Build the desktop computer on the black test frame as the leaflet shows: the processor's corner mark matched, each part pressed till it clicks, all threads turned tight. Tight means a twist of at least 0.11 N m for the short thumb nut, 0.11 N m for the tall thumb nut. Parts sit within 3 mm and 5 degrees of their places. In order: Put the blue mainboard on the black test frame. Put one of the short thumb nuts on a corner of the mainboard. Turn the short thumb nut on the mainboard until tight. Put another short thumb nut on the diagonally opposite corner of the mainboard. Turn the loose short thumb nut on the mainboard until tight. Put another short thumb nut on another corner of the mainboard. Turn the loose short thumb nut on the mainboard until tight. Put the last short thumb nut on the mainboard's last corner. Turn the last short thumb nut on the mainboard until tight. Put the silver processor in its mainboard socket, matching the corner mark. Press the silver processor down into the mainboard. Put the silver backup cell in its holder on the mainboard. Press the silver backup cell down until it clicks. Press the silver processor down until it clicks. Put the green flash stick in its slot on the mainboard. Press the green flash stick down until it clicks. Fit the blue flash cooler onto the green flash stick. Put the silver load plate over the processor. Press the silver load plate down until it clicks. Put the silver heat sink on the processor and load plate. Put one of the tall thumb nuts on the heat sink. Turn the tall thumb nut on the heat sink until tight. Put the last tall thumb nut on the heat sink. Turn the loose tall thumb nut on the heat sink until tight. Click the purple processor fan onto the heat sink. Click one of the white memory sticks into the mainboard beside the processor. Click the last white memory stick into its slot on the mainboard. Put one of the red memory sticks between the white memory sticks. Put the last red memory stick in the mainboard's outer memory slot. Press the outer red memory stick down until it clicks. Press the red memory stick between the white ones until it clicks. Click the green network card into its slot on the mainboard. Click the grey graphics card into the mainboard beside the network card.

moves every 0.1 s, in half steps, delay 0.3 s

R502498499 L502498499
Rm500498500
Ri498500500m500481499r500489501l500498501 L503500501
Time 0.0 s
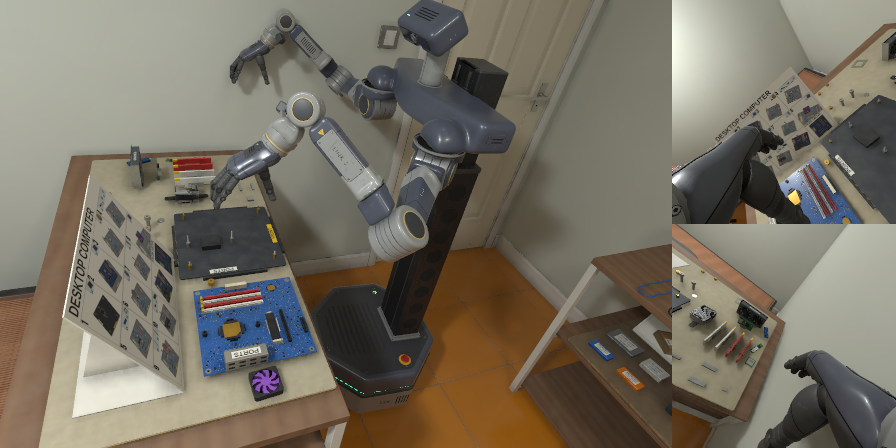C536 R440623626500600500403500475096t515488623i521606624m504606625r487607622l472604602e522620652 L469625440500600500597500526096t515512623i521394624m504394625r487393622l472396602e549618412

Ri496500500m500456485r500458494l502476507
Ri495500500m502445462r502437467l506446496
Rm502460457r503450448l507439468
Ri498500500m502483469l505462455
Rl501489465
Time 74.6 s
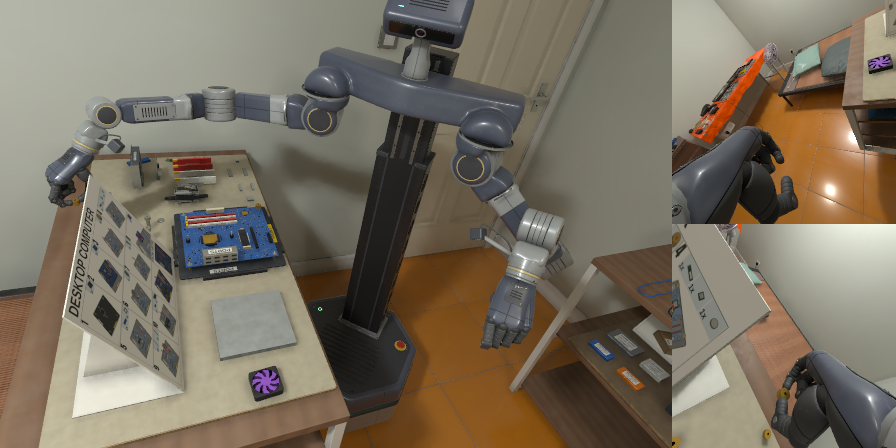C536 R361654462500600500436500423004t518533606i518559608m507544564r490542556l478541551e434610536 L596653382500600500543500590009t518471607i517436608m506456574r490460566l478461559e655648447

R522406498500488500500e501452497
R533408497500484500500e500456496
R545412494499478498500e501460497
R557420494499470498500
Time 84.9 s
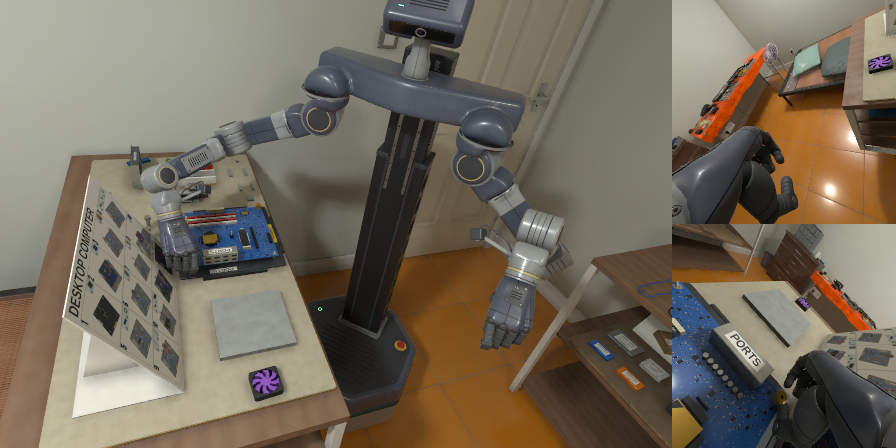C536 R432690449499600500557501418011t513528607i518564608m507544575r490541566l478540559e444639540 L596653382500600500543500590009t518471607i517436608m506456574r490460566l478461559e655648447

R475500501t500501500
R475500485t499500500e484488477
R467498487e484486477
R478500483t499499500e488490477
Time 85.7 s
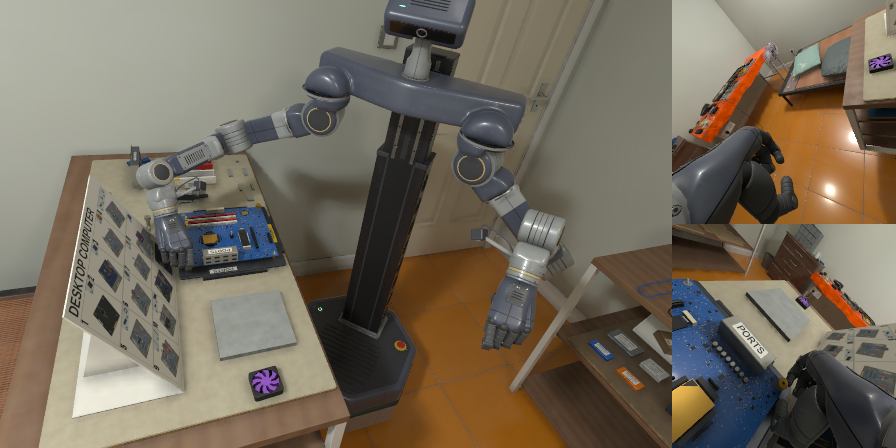C536 R427690450500600500558500418009t517530606i518564608m507544575r490541566l478540559e442638537 L596653381500600500543500590009t518471607i517436608m506456574r490460566l478461559e655648447

R535500519
R528498523t506501500
R504498537t507503499
R479498531
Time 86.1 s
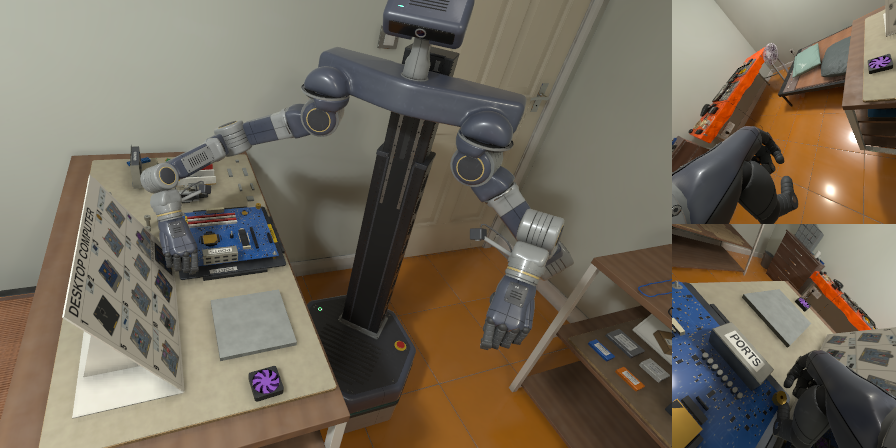C536 R432690449499600500557501418010t512528607i518564608m507544575r490541566l478540559e444639540 L596653381500600500543500590009t518471607i517436608m506456574r490460566l478461559e655648447

R475500501t500501500
R475500482e486488476
R466498486t498499500e484484477
R476500484
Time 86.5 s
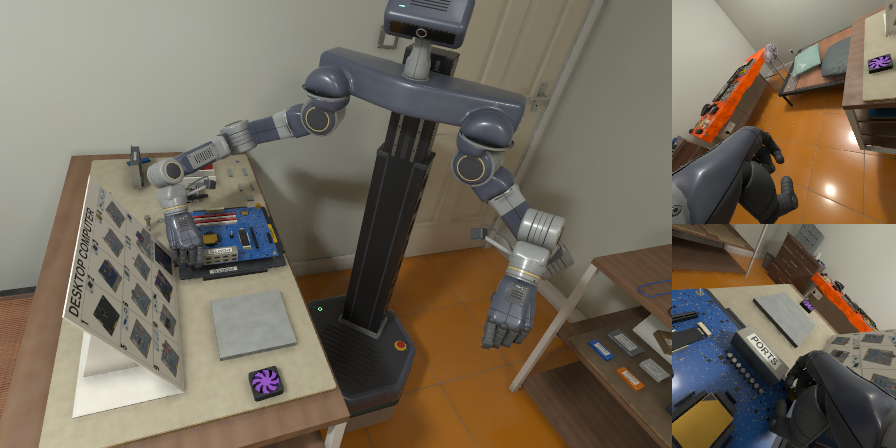C536 R432690455500600500558500418008t519530606i518564608m507544575r490541566l478540559e445640543 L597653382500600500543500590009t518471607i517436608m506456574r490460566l478461559e655648447

R508500467
R531498470
R529498499
R526498520
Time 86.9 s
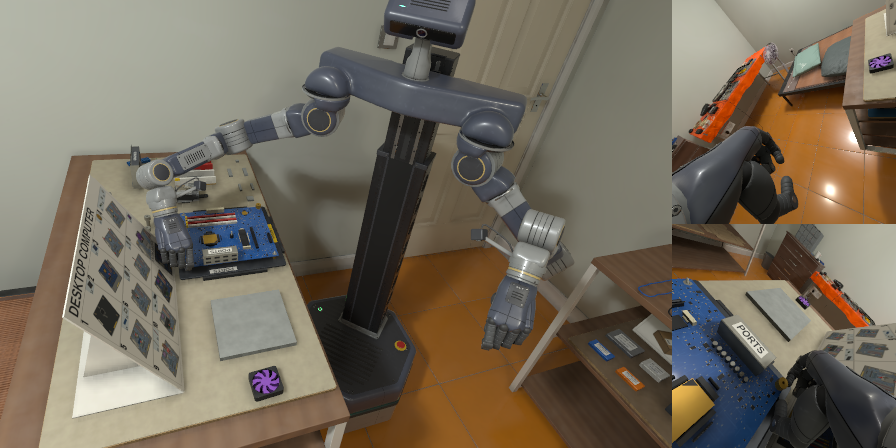C536 R427690450500600500558500418009t517530607i518564608m507544575r490541566l478540559e442638537 L596653381500600500543500590009t518471607i517436608m506456574r490460566l478461559e655648447

R535498519
R528500523t506501499e509502523
R504498537t507503498e508498528
R479498531t504503498e503496517
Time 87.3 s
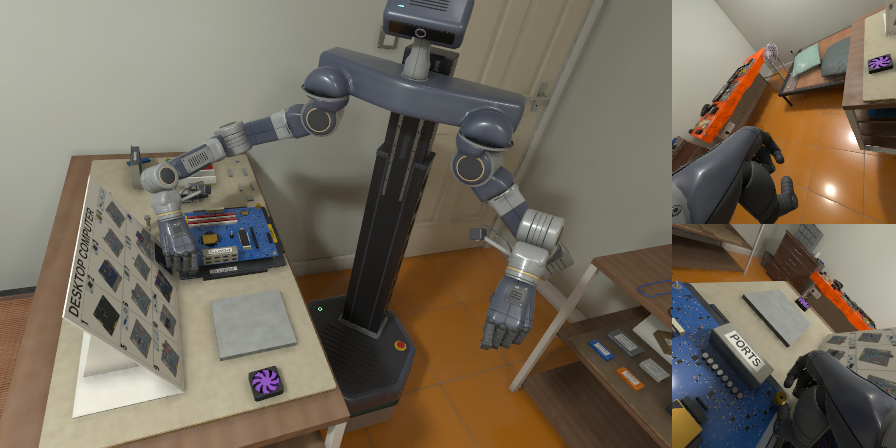C536 R432690449499600500557501418011t512528607i518564608m507544575r490541566l478540559e444639540 L596653381500600500543500590009t518471607i517436608m506456574r490460566l478461559e655648447

R475500501t500501500e494494490
R474500483t498500500
R466500486
R478500483
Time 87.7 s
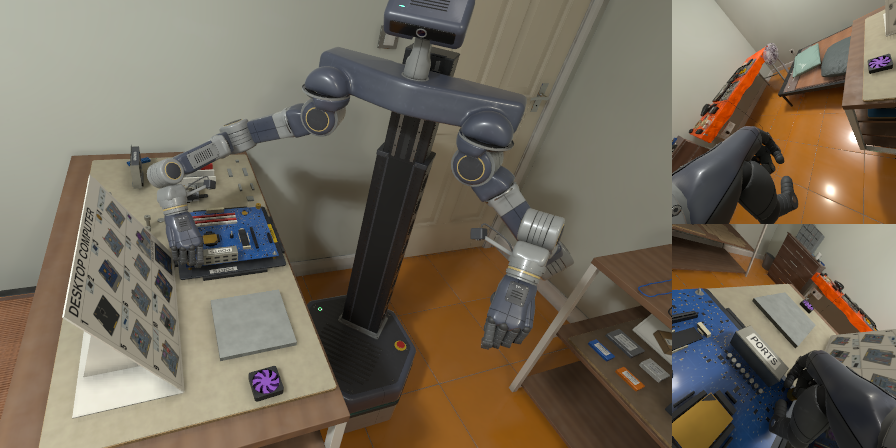C536 R432690455500600500558500418008t520530606i518564608m507544575r490541566l478540559e445639543 L597653382500600500543500590009t518471607i517436608m506456574r490460566l478461559e655648447

R508500467
R529498471
R528496500
R515498521
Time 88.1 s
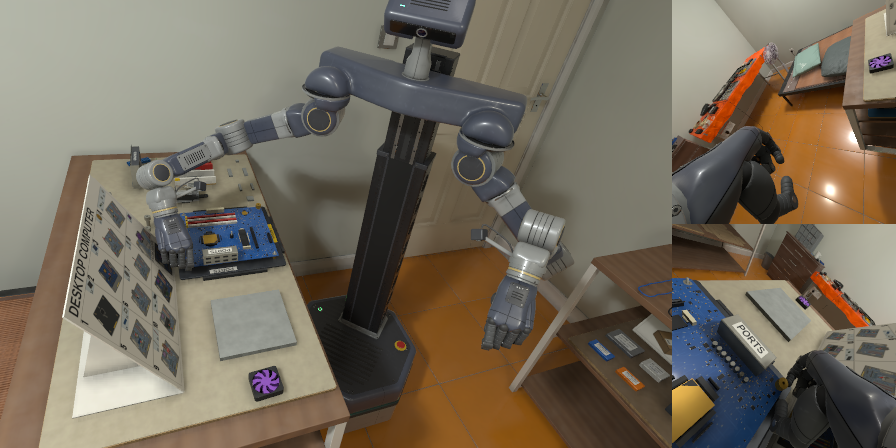C536 R427690450500600500558500418009t517530606i518564608m507544575r490541566l478540559e442638537 L596653381500600500543500590009t518471607i517436608m506456574r490460566l478461559e655648447

R508500525e503498521
R505498520t504500500
Rt504500500
Rt502500500
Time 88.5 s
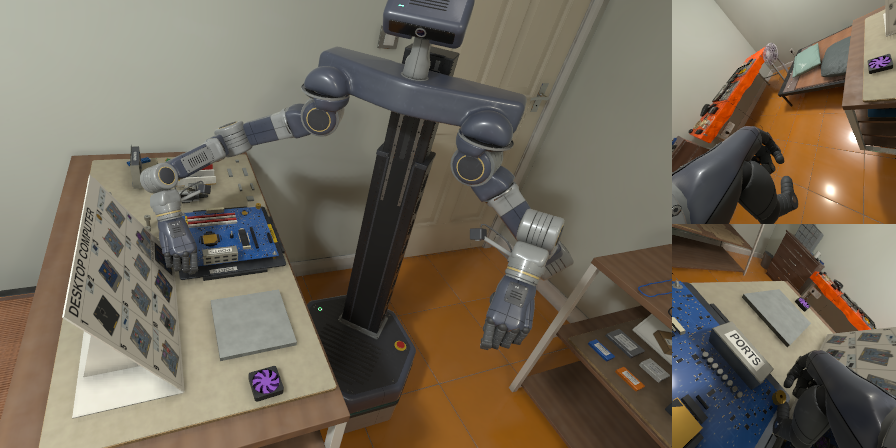C536 R431690449500600500558500418009t514530606i518564608m507544575r490541566l478540559e443639540 L596653382500600500543500590009t518471607i517436608m506456574r490460566l478461559e655648447

Rt500501500
R499500503t499500500
hold
hold
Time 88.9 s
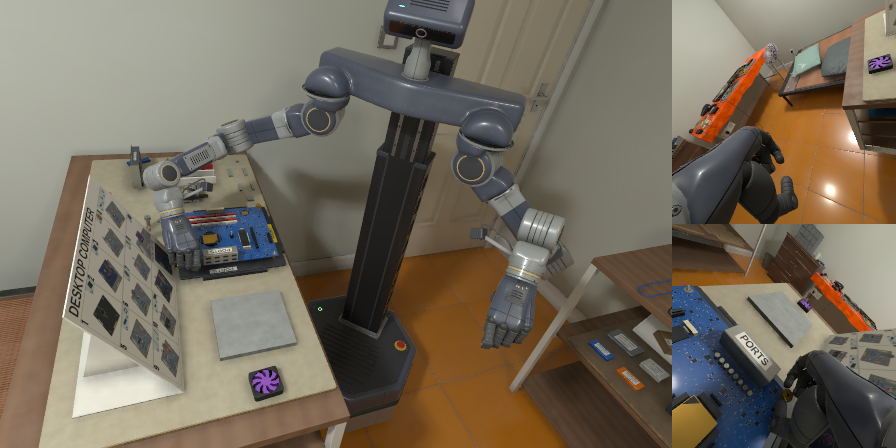C536 R432690451500600500558500418009t519529606i518564608m507544575r490541566l478540559e444638541 L597653382500600500543500590009t518471607i517436608m506456574r490460566l478461559e655648447

hold
hold
hold
hold
R498500501
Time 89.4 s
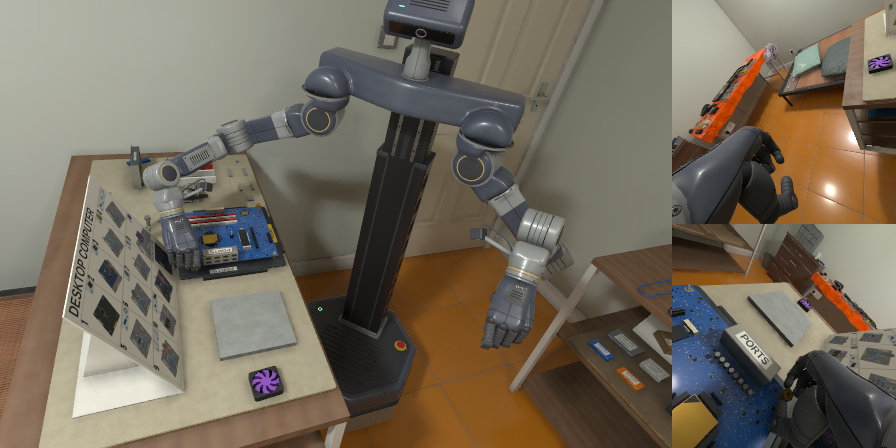C536 R431690451500600500558500418009t518530606i518564608m507544575r490541566l478540559e444638541 L596653382500600500543500590009t518471607i517436608m506456574r490460566l478461559e655648447

hold
R501500502
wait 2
R512498509
R519498516
R507498524
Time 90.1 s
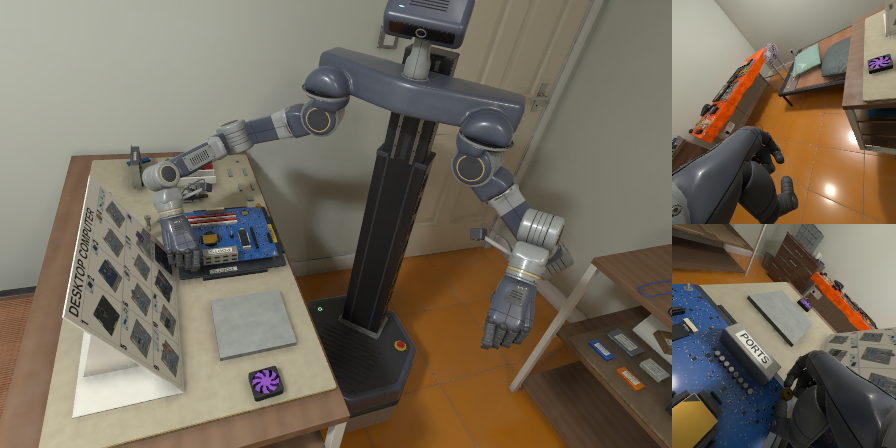C536 R431690451500600500558500418009t518530606i518564608m507544575r490541566l478540559e444639541 L596653382500600500543500590009t518471607i517436608m506456574r490460566l478461559e655648447

R488498523
R481500504
R481500484
R472498480
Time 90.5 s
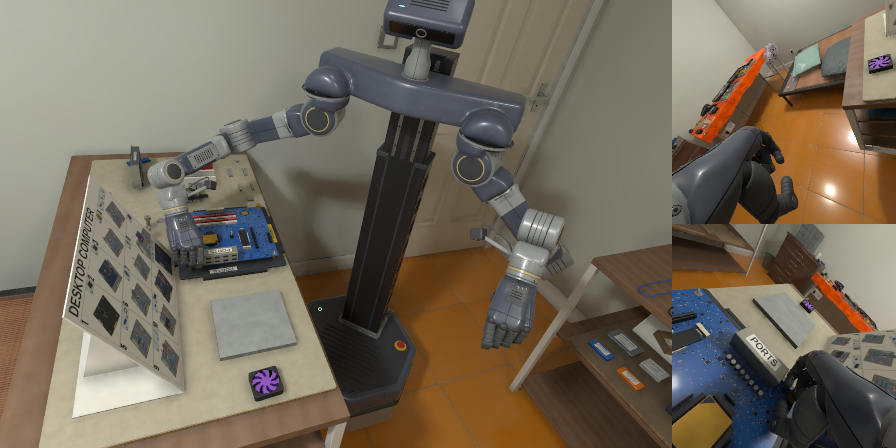C536 R432690455500600500558500418009t518530606i518564608m507544575r490541566l478540559e445639544 L597653382500600500543500590009t518471607i517436608m506456574r490460566l478461559e655648447

R465498484
R489500474
R521500464i500497499e492496475
R532498483
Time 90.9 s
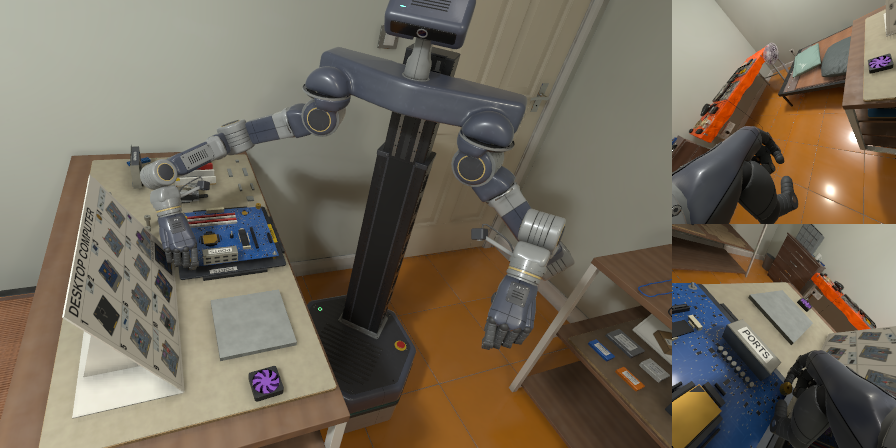C536 R427690452500600500558500418010t518530606i517566609m507544575r490541566l478540559e443638539 L597653381500600500543500590009t518471607i517436608m506456574r490460566l478461559e655648447

R526498512
R530500522i500501500
R535498519
R515498528t504503499
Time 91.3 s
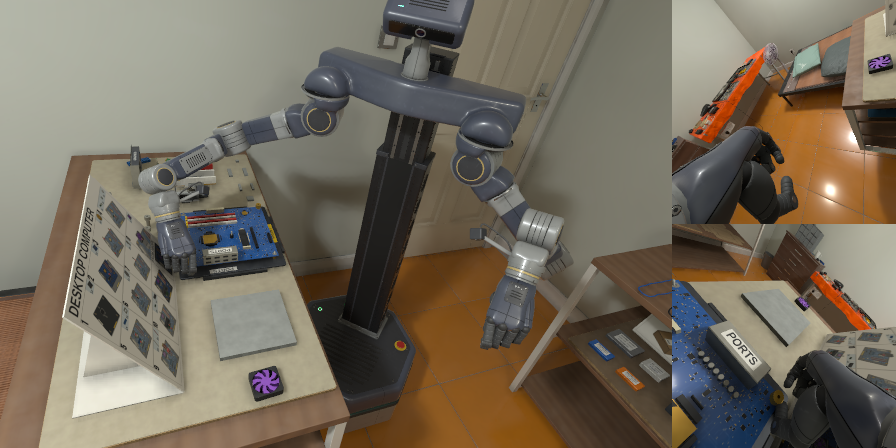C536 R431690448499600500557501418010t514528607i518564608m507544575r490541566l478540559e443638539 L596653381500600500543500590009t518471607i517436608m506456574r490460566l478461559e655648447

R485498537t503504498
R474500518t501501499i500499500
R475500489t499500500e487488482
R473500482
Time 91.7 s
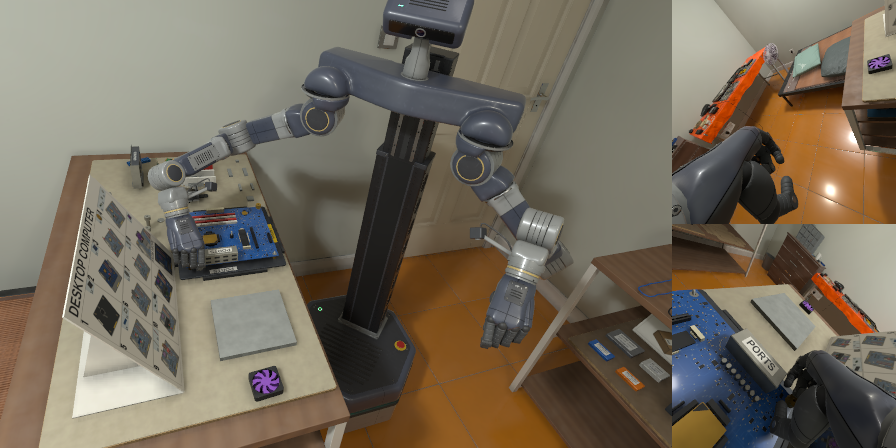C536 R433690455500600500558500418009t518530606i518565608m507544575r490541566l478540559e446640544 L597653382500600500543500590009t518471607i517436608m506456574r490460566l478461559e655648447

R467500485
R490500476
R521498464i500497499
R532498483i500499500
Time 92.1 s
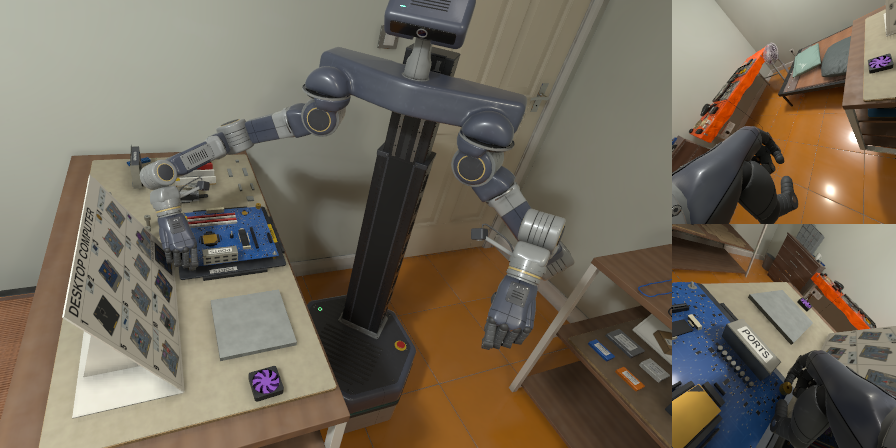C536 R427690451500600500558500418010t517530606i517566609m507544575r490541566l478540559e443638539 L597653381500600500543500590009t518471607i517436608m506456574r490460566l478461559e655648447

R528498511
R530498522
R535500519t505500500e509502523
R518500529t507502499
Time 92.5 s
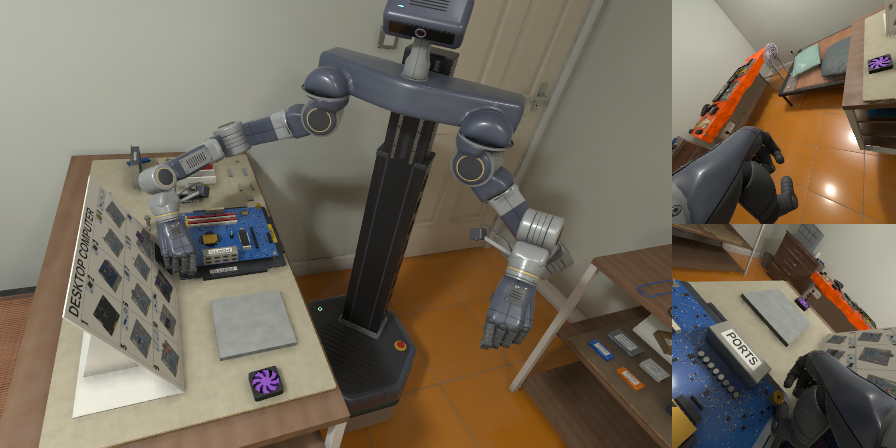C536 R431690448499600500557500418009t514529607i518564608m507544575r490541566l478540559e443639538 L596653381500600500543500590009t518471607i517436608m506456574r490460566l478461559e655648447

R489498537t505503498
R474498518t501501499
R476500491t499500500
R471500483i500501500
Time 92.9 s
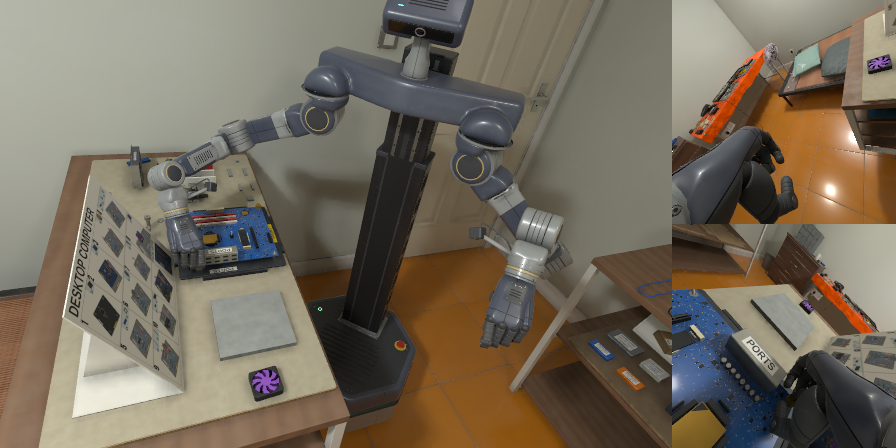C536 R433690454500600500558500418009t519530607i518564608m507544575r490541566l478540559e445639544 L597653382500600500543500590009t518471607i517436608m506456574r490460566l478461559e655648447

R466498486
R490500476t499500500i500497499
R522500463i500497499
R532498483e497500495
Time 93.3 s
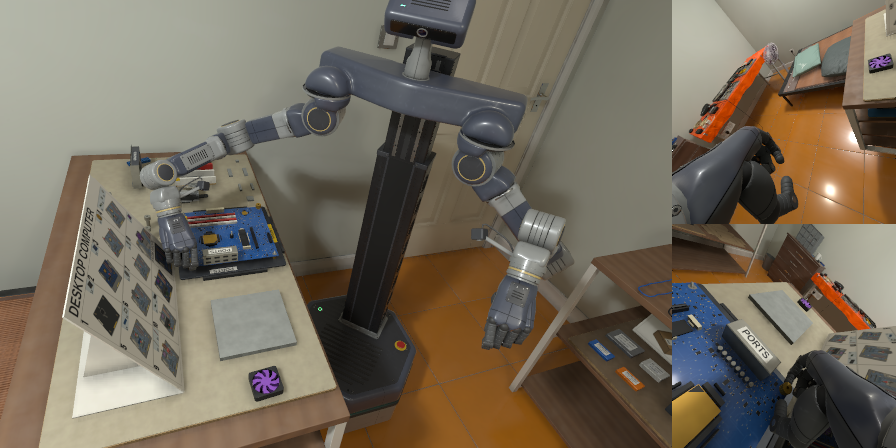C536 R427690452500600500558500418010t518530607i517566609m507544575r490541566l478540559e443638539 L597653381500600500543500590009t518471607i517436608m506456574r490460566l478461559e655648447

R526496512e504500519
R530498522i500501500e510506524
R535498519t504502499i500501500e511508522
R516498530t506503499e510504524
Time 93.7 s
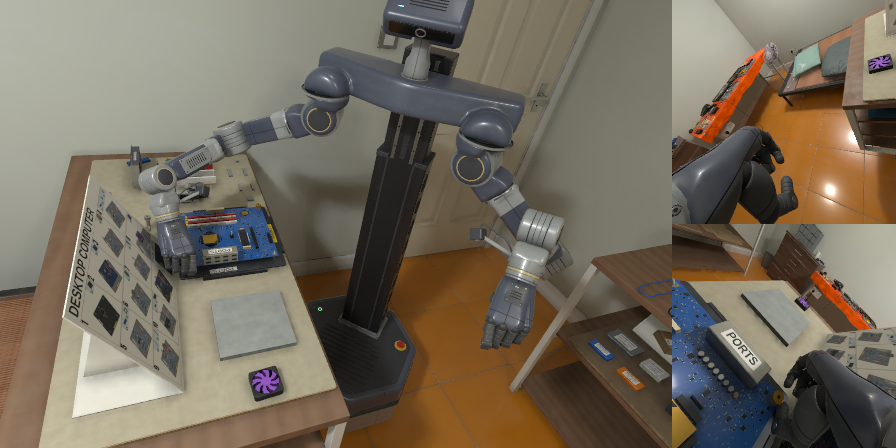C536 R431690448499600500558501418010t514528607i518564608m507544575r490541566l478540559e443638539 L596653381500600500543500590009t518471607i517436608m506456574r490460566l478461559e655648447

R489498537t506504498e508500525
R475498517t501501499i500499500
R476500491t499500500
R472500484
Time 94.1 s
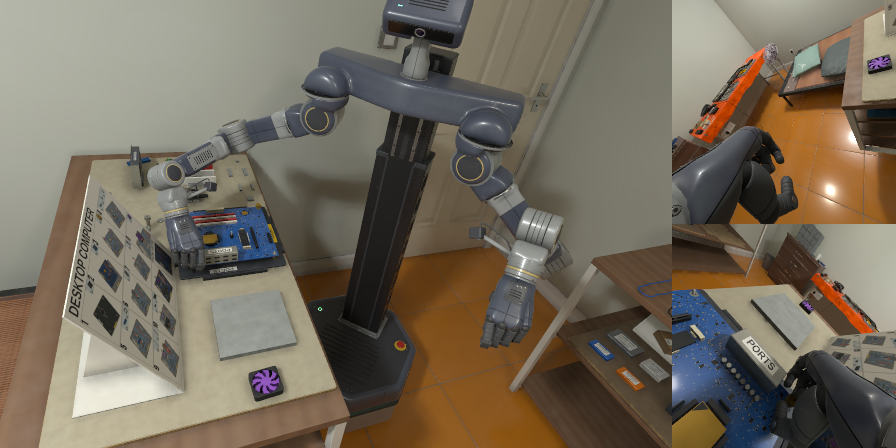C536 R433690454500600500558500418009t519530607i518565608m507544575r490541566l478540559e445639544 L597653382500600500543500590009t518471607i517436608m506456574r490460566l478461559e655648447

R466500486
R489500474
R522500463i500497499
R532498483i500499500
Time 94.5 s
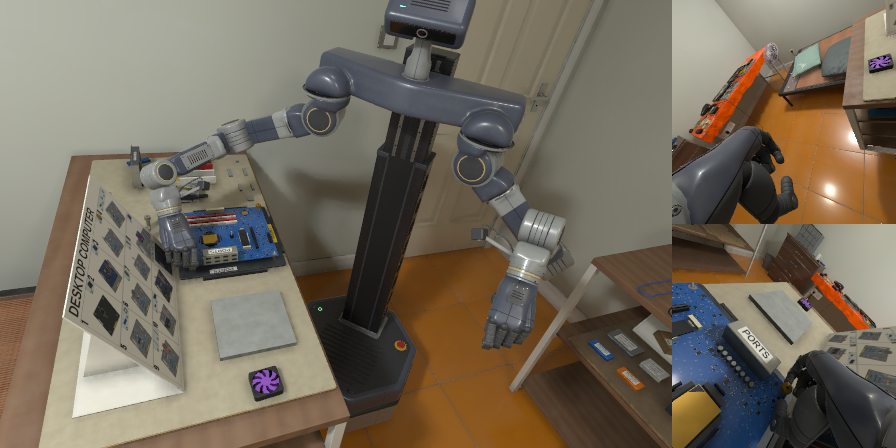C536 R427690452500600500558500418009t518530606i517566609m507544575r490541566l478540559e443638540 L597653381500600500543500590009t518471607i517436608m506456574r490460566l478461559e655648447

R527498514e507502519
R531498521i500501500e508502525
R535498519
R519500531t507502499
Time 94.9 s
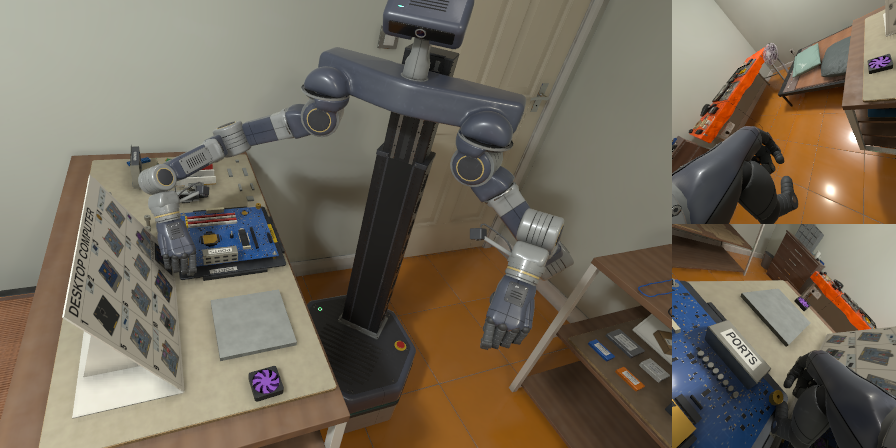C536 R431690448499600500557501418009t514529607i518564608m507544575r490541566l478540559e443638539 L596653381500600500543500590009t518471607i517436608m506456574r490460566l478461559e655648447

R494498541t508503498
R476498519t503501499
R475500489t499500500
R471500483
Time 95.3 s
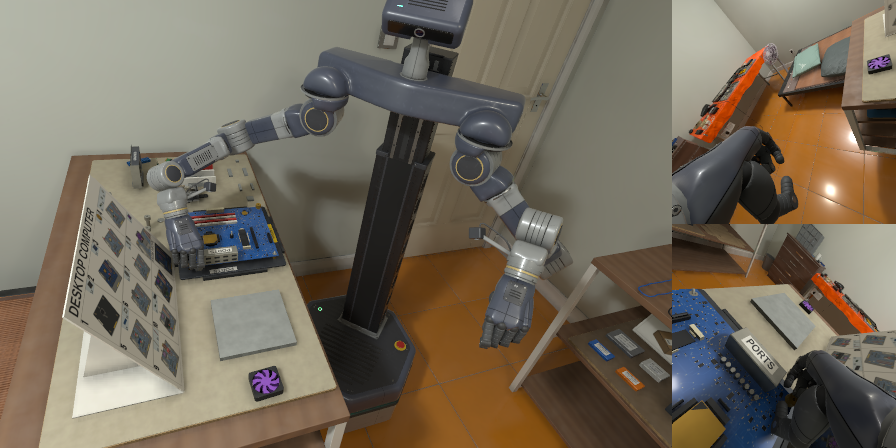C536 R433690455500600500558500418009t519530607i518565608m507544575r490541566l478540559e445639544 L597653382500600500543500590009t518471607i517436608m506456574r490460566l478461559e655648447

R465498484i499499500
R489500474i500496499e487490475
R522500463e492494475
R533498485
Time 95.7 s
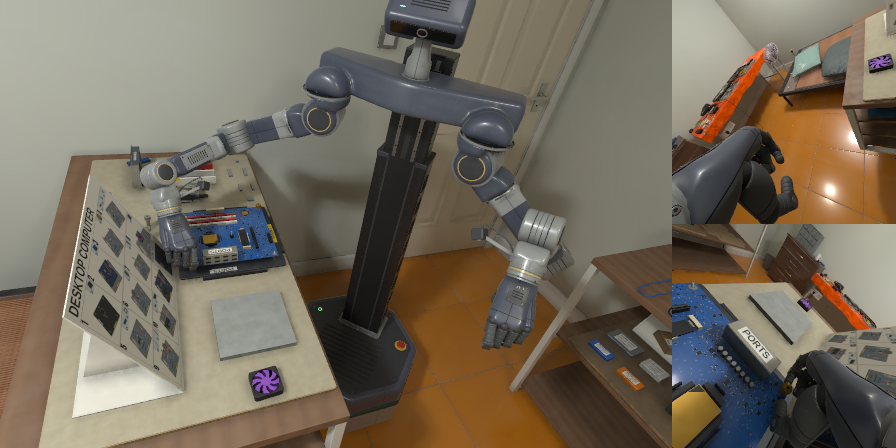C536 R427690452500600500558500418010t518530607i517566609m507544575r490541566l478540559e443638539 L597653381500600500543500590009t518471607i517436608m506456574r490460566l478461559e655648447

R527498514
R528498520
R535500519
R517500536t509502499
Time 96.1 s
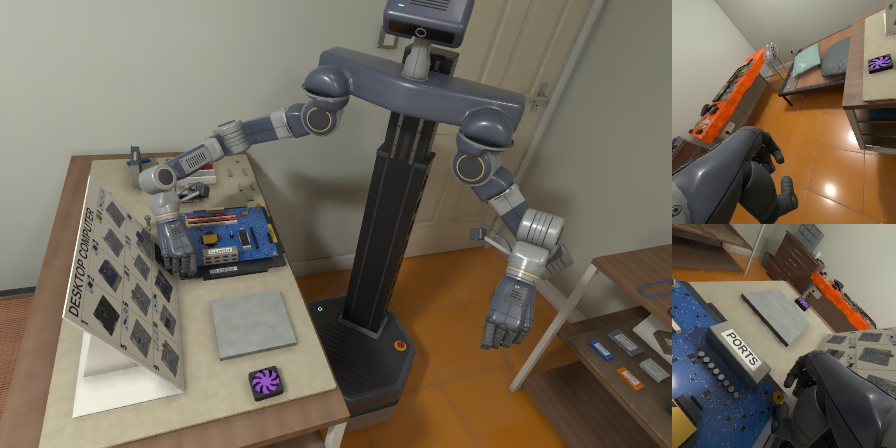C536 R431690448499600500558500418010t513529607i518564608m507544575r490541566l478540559e443638539 L596653381500600500543500590009t518471607i517436608m506456574r490460566l478461559e655648447

R495500550
R481496523t508503498
R478498490t501500500e487490482
R472500480t499500501e483486475
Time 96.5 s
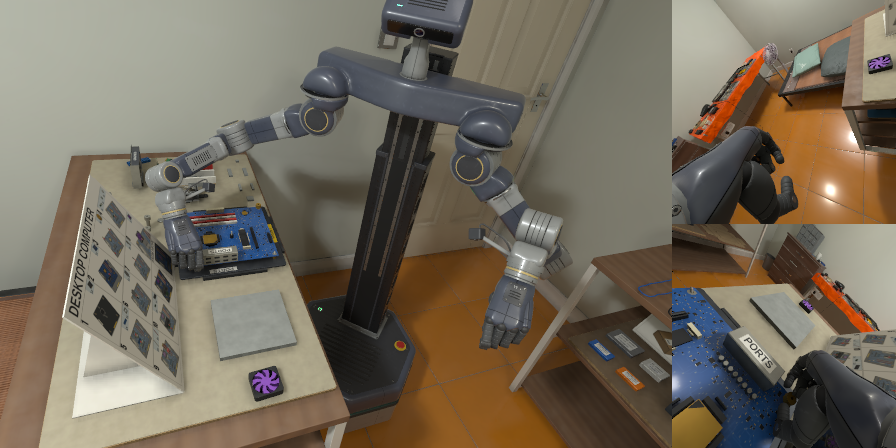C536 R432690455500600500558500419009t518530606i518564608m507544575r490541566l478540559e445639544 L596653382500600500543500590009t518471607i517436608m506456574r490460566l478461559e655648447

R464500482t498499501
R486500473
R521500464
R530498484
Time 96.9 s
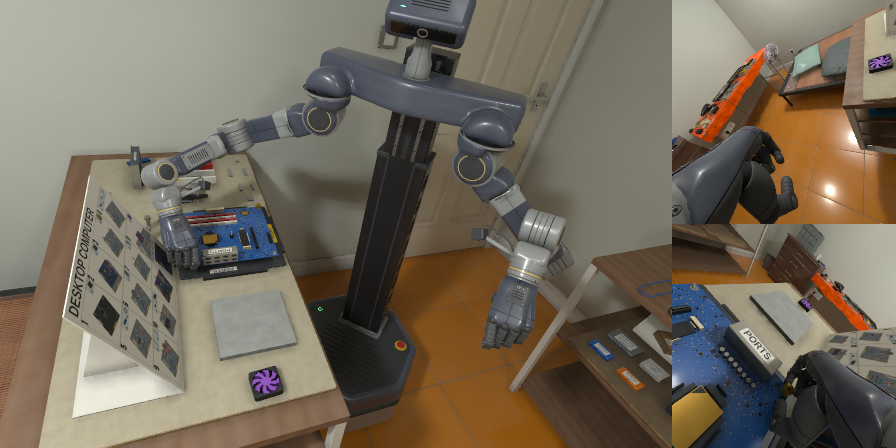C536 R428690452500600500558500419010t518530607i517566609m507544575r490541566l478540559e443637540 L597653381500600500543500590009t518471607i517436608m506456574r490460566l478461559e655648447

R524496513
R513498525
R506498525500496500500
R504492514500474500500t504501499e489486486
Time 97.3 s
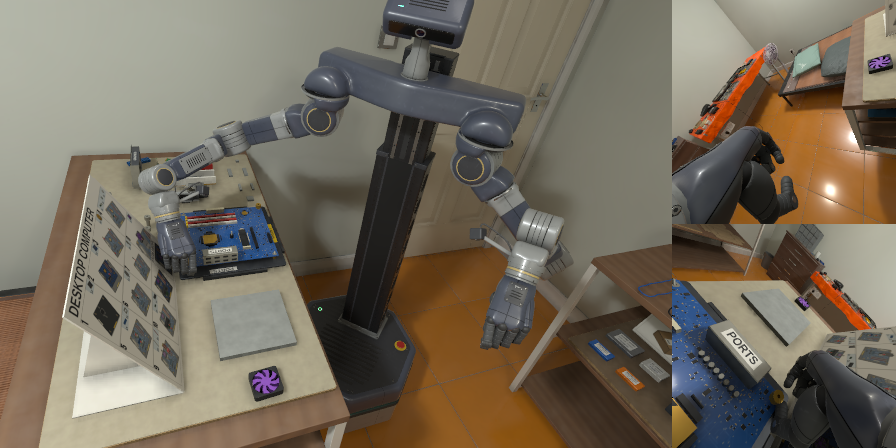C536 R431690448499600500557500418009t515529607i518564608m507544575r490541566l478540559e443638538 L596653381500600500543500590009t518471607i517436608m506456574r490460566l478461559e655648447

R499488503500452500500e476474456
R498492497500440500500e474474441
R499498498500438500500t499500500e479476438
R501500502500440500500
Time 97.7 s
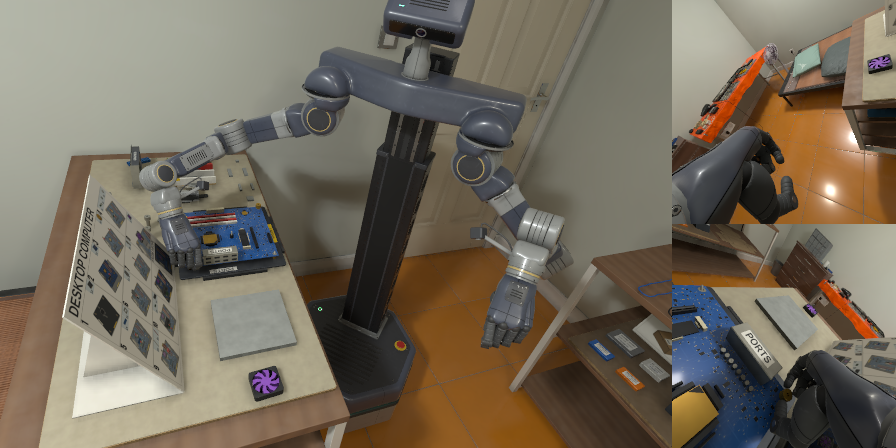C536 R431689451500600500572500431009t518530606i518564608m507544575r490541566l478540559e441636536 L597653382500600500543500590009t518471607i517436608m506456574r490460566l478461559e655648447

R502498503500444500500
R501498502500466500500
R500498500500488500500
hold
